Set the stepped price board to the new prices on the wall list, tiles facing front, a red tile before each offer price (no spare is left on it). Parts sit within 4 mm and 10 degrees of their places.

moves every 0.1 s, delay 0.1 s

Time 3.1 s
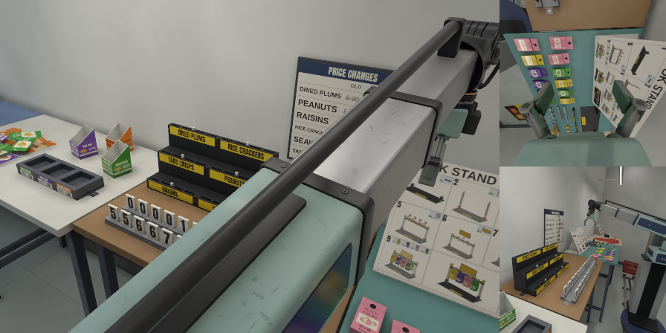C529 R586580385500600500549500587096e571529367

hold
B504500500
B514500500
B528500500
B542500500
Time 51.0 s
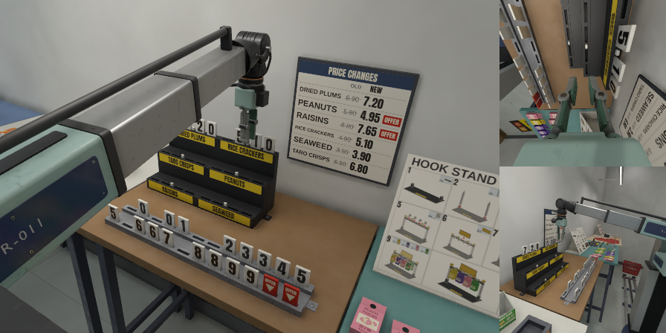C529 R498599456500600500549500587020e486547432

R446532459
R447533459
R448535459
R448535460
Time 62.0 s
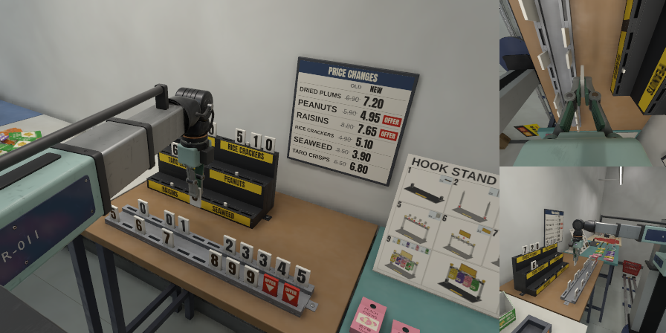C529 R469624439500600500549500587005e461567418

R481484571
R482485571
R482487571
R482488571
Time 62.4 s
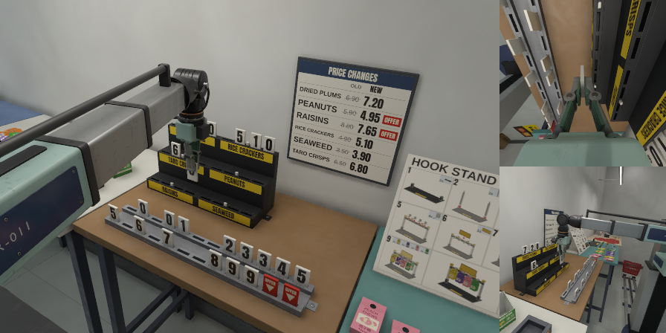C529 R464619462500600500549500587005e457562441

R483492566
R484496559
R489502544
R493508526
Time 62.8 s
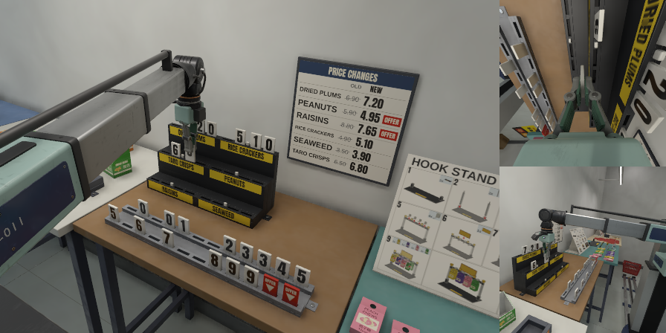C529 R459616484500600500549500587005e454561461

R497512511
R499513502
R500511500
hold
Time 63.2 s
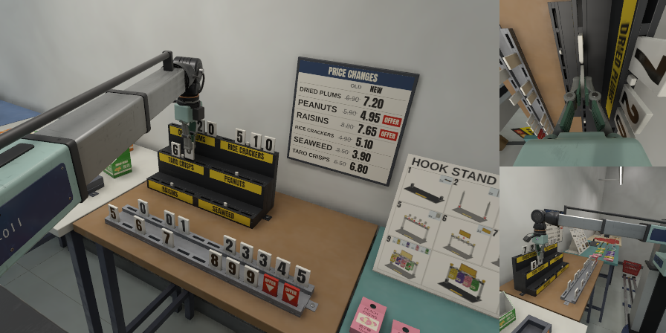C529 R458620488500600500549500587005e453564464

R500504500
hold
hold
hold
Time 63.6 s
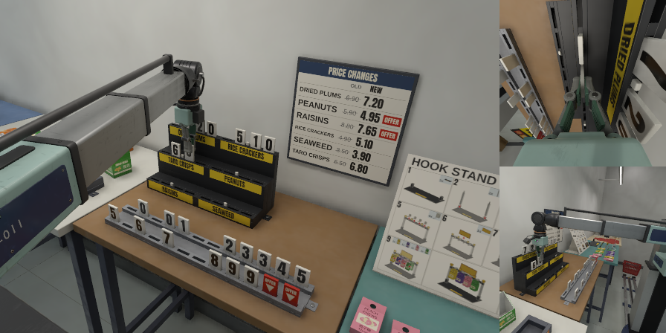C529 R458621488500600500549500587005e453565464

R500505500
R500508500500500500514
R501509500
hold
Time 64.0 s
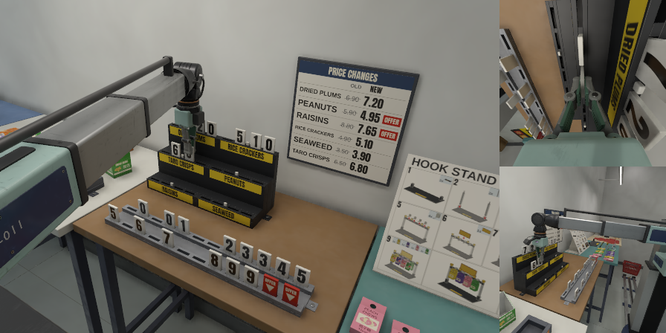C529 R458623488500600500549500587009e453567464

hold
R500498500
R500491500
R499483500
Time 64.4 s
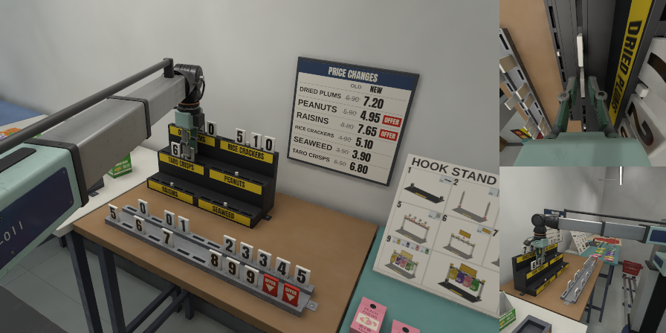C529 R458623488500600500549500587020e454567464

R499477498
R497474496
R494477489
R490482482
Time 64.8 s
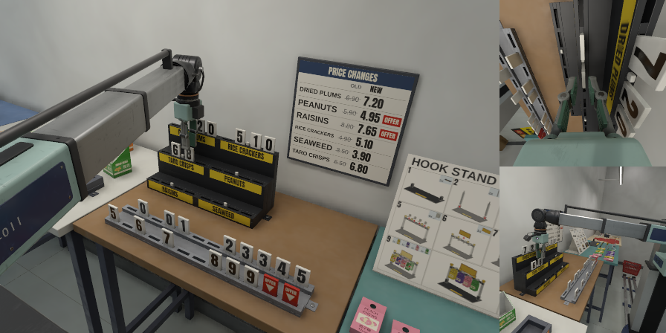C529 R457615487500600500549500587020e453560462

R484493471
R479503463
R475513455
R472521450
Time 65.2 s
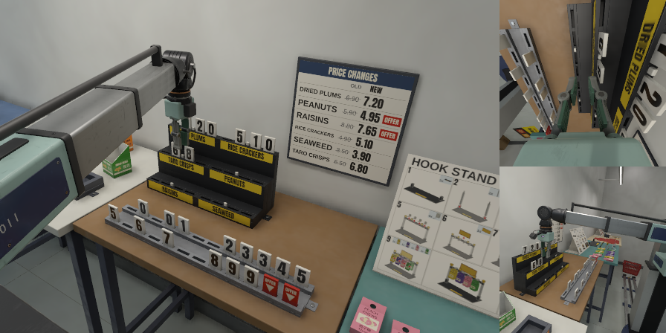C529 R451614476500600500549500587020e447559452

R470529447
R469533446
R470536447
R471539450
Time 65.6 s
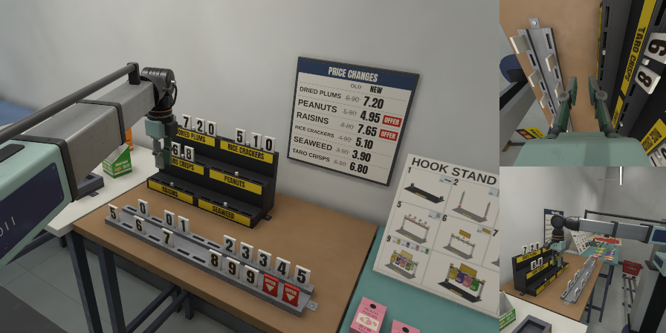C529 R440625459500600500549500587020e437568434

R475540456
R480540464
R486538475
R492535485
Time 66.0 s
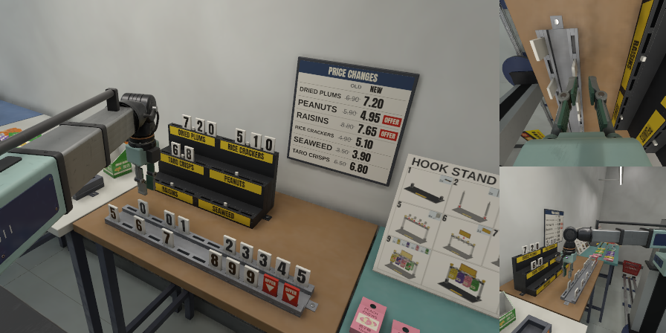C529 R433638447500600500549500587020e431579422

R496529494
R498522498
hold
R500506500
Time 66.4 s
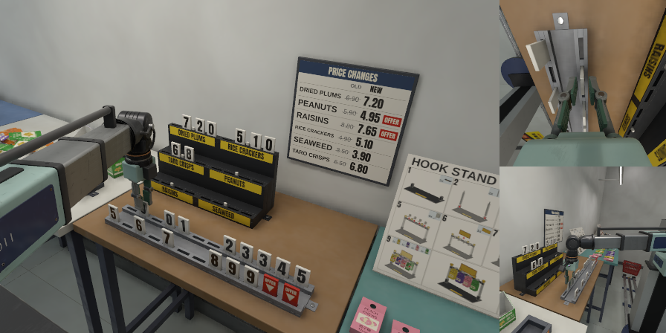C529 R432646445500600500549500587020e430586420

hold
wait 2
R500500500500500500480
hold
hold
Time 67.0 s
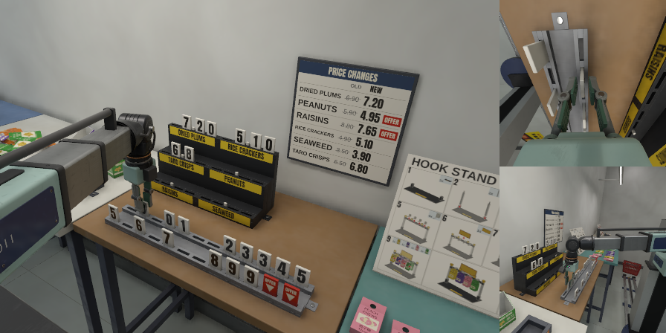C529 R432646445500600500549500587017e430587420

hold
hold
hold
R500495500
R500487500
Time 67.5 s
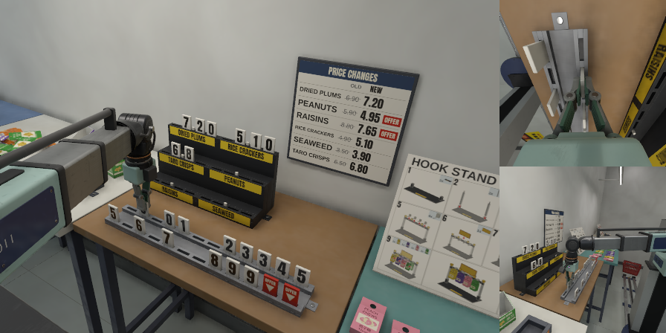C529 R432646445500600500549500587005e430587420

R501480500
R502476500
R506475505
R514473513
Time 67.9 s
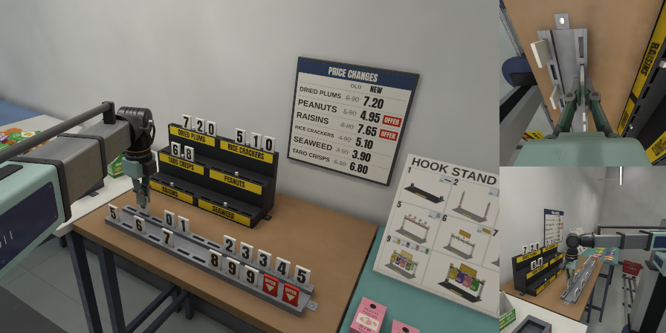C529 R432640445500600500549500587005e430580421

R524472522
R533471531
R539470538
R544469543
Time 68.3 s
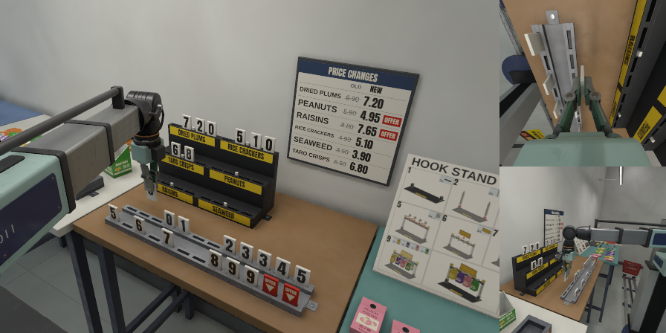C529 R440631452500600500549500587005e439572429

R546470546
R547472547
R543475547
R539479545
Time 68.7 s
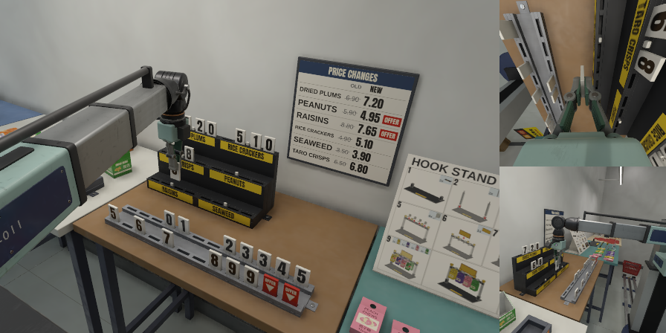C529 R455621467499600500549500587005e453564444

R532485542
R524491537
R516498528
R508506517
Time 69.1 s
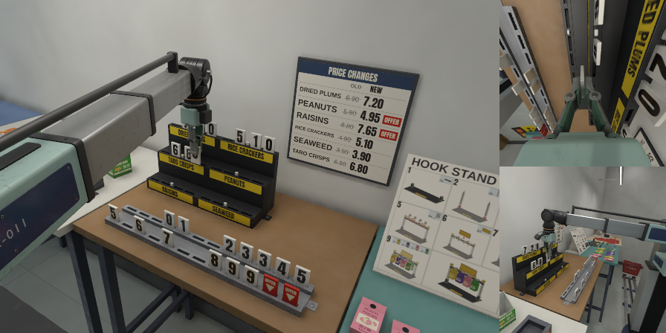C529 R466616480500600500549500587005e461561457

R503511508
R501514502
R500511500
R500507500
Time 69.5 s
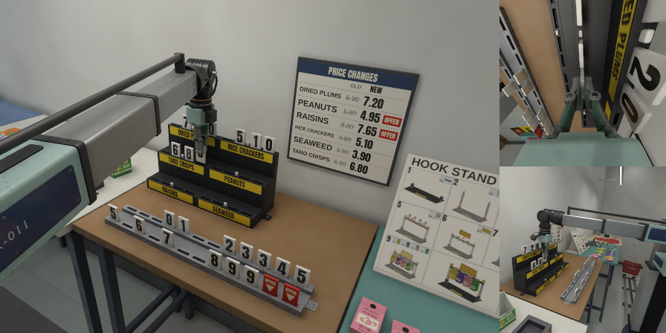C529 R467620483500600500549500587005e462564458

hold
hold
hold
R500505500
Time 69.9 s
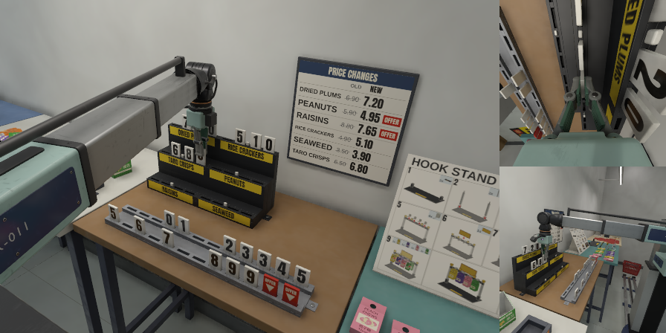C529 R467621483500600500549500587005e462565458

R499509500500500500514
R499509500
hold
R500502500
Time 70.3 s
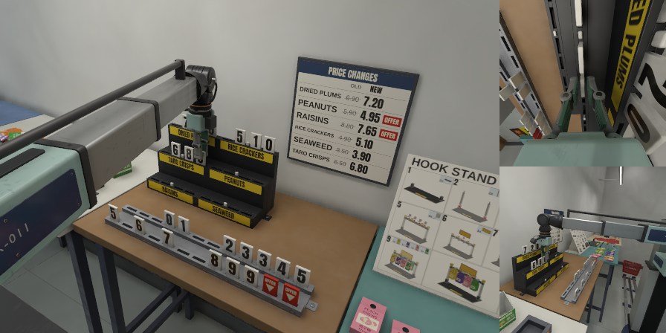C529 R467623483500600500549500587020e462567458

R500499500
R500492500
R501483499
R503475497
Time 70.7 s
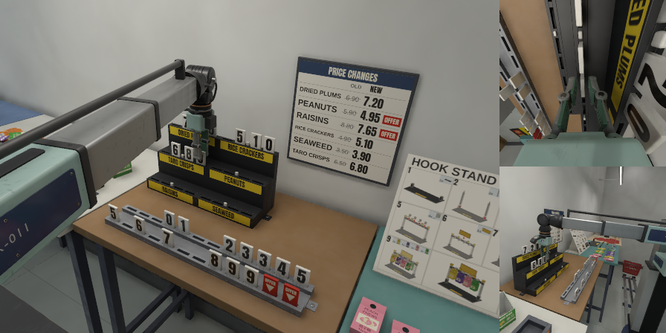C529 R467621483500600500549500587020e462565458

R507472493
R514475482
R520480469
R526489454
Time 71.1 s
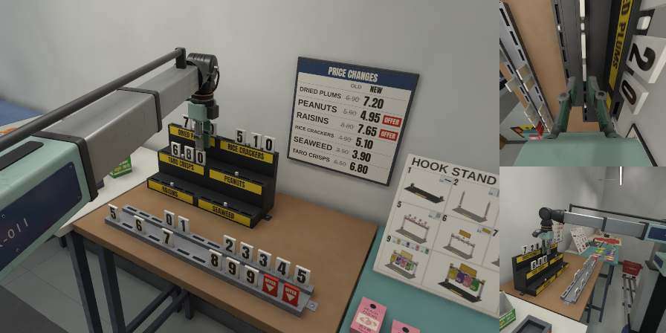C529 R471613478500600500549500587020e465558454

R530496443
R532502436
R533506433
R532509433
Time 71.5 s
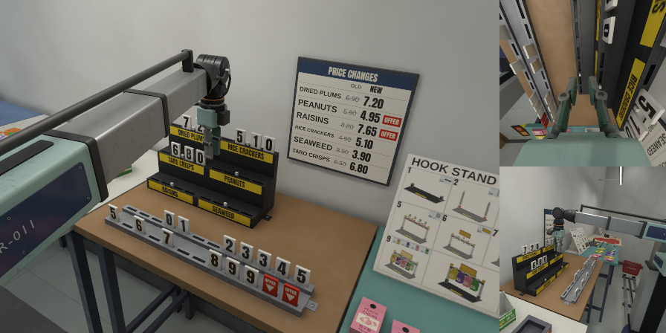C529 R480613458500600500549500587020e473558434

R532511434
R532513434
R532514434
R531516433
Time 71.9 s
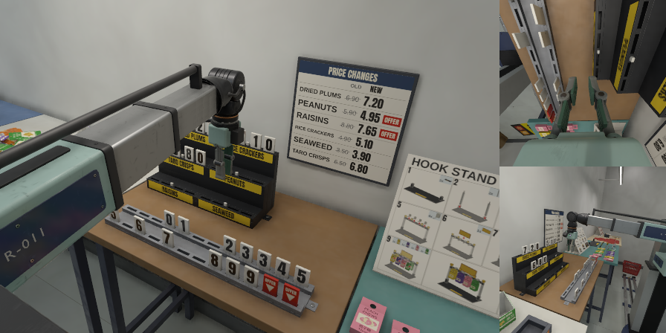C529 R490617436500600501549500587020e480561413

R531516433
R531517433
R531518434
R531520435
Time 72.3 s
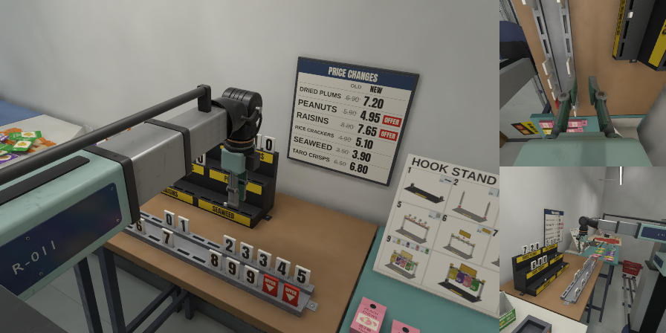C529 R500622414500600500549500587020e487566392

R532521436
R532523437
R532525438
R530529444
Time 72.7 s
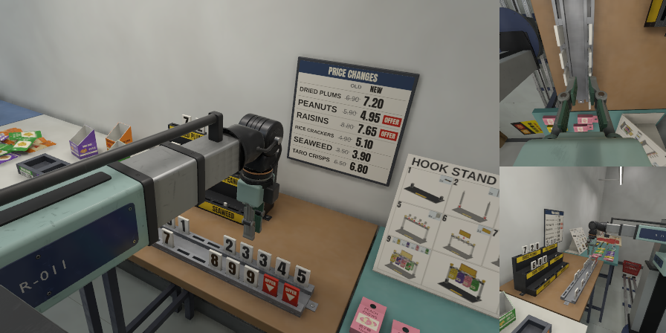C529 R509630393499600501549500587020e495572373

R527532452
R522535467
R517535480
R510530491
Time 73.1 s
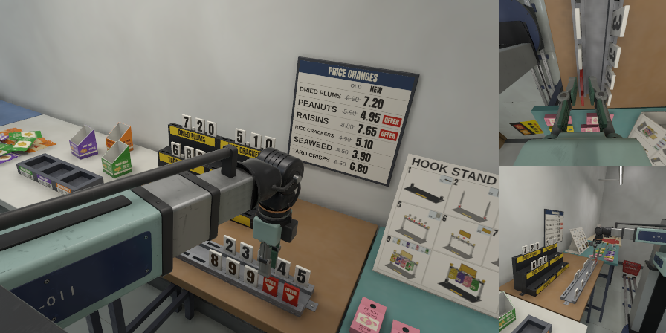C529 R517641380499600500549500587020e500581361

R506522497
R502513499
hold
hold
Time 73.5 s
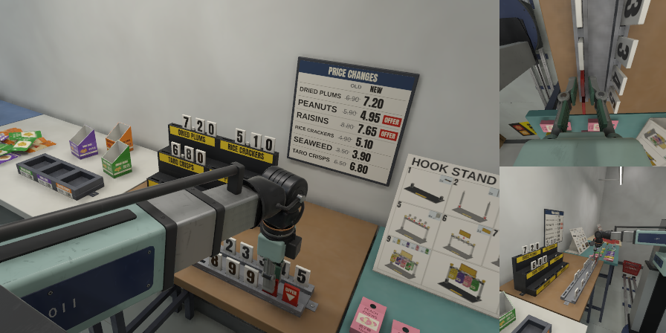C529 R518646379500600500549500587020e501586361

hold
hold
R499500501500500500480
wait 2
R500500500
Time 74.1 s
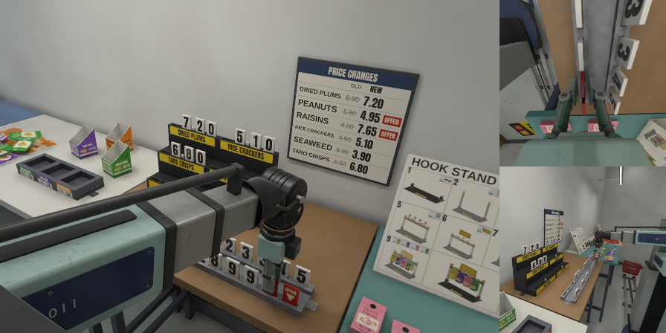C529 R518646379500600500549500587006e501586361

hold
hold
R500496500
R500488500
R501475501
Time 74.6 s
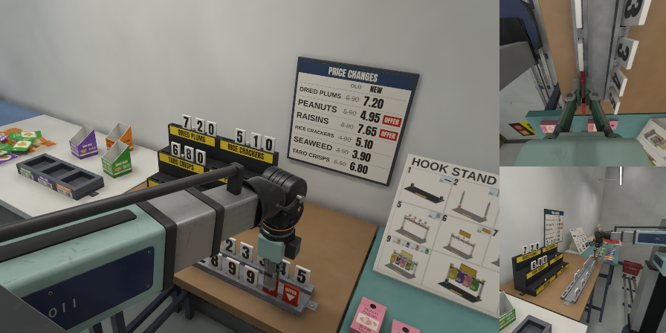C529 R518645379500600500549500587005e501585361

R502461502
R501452511
R498451525
R492456542
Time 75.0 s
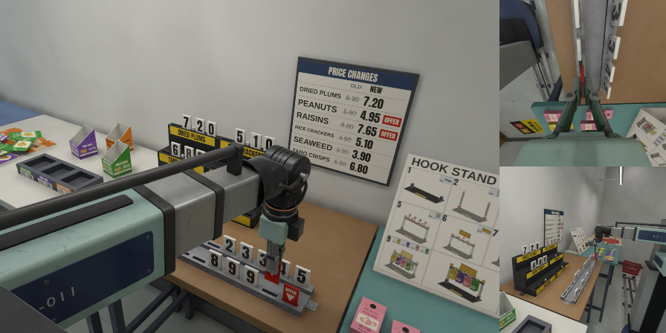C529 R518631382500600500549500587005e502574363

R485464555
R478472563
R474479567
R471485568
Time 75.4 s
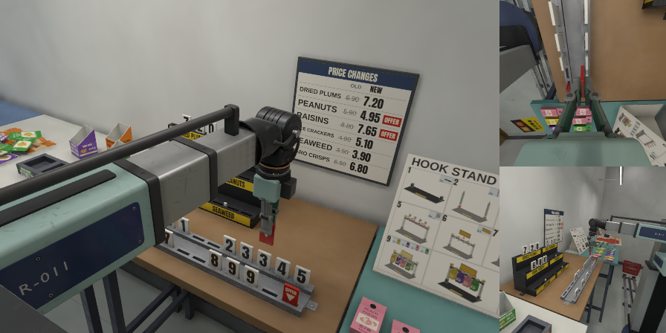C529 R513621401500600500549500587005e498565381

R470489568
R468491568
R468493567
R467494567
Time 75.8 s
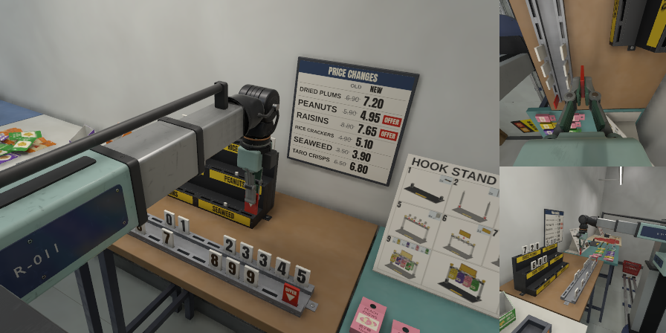C529 R504618423500600500549500587005e491562402

R467495567
R467496568
R467496568
R467497568
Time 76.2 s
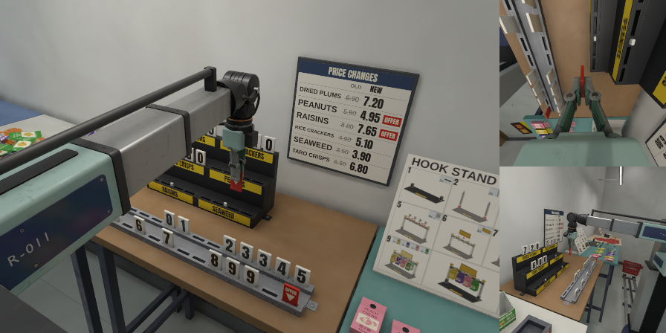C529 R494616446500600500549500587005e484561423

R467498568
R468500565
R470502561
R476505548
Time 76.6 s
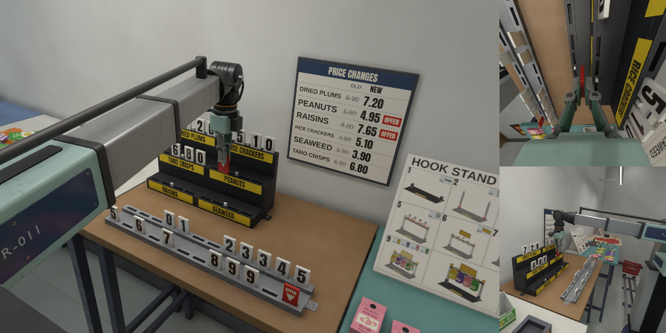C529 R485616465500600500549500587005e478560439

R486509529
R494512513
R499513503
R500511500
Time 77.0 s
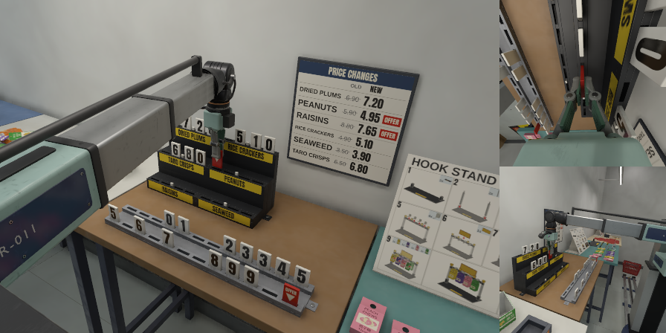C529 R481619475500600500549500587005e473563452

R500507500
hold
hold
R500501500
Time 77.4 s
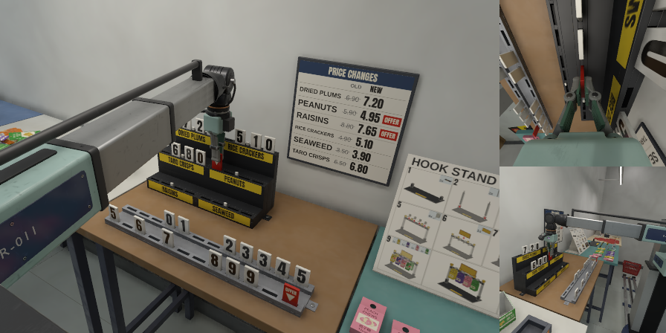C529 R481621475500600500549500587005e473565451

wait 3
R500504500
R500508500500500500514
R500509500
hold
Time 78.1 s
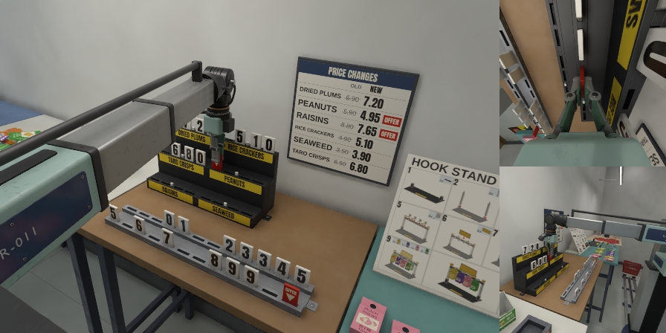C529 R481623475500600500549500587006e473567451

hold
R500498500
R500491500
R501483499
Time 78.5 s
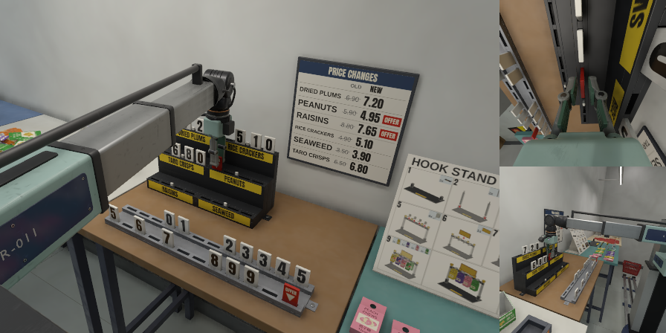C529 R481623475500600500549500587020e473567451

R503476498
R507474494
R512476486
R517481476
